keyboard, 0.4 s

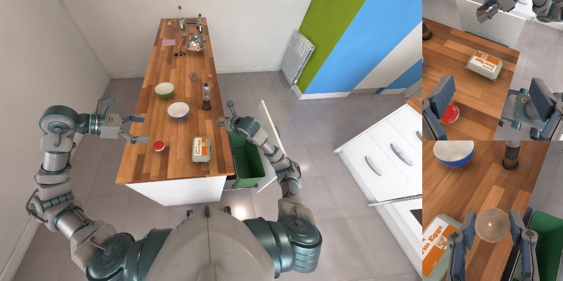R 62 573 495, -40 62 68, 86 -1 52, 45. L -239 415 317, 77 56 31, 41 -6 -91, 96. Base. Camera 1465, 0 84 54, 100 0 0

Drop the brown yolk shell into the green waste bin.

R> x1 B 0 -27 -0.1
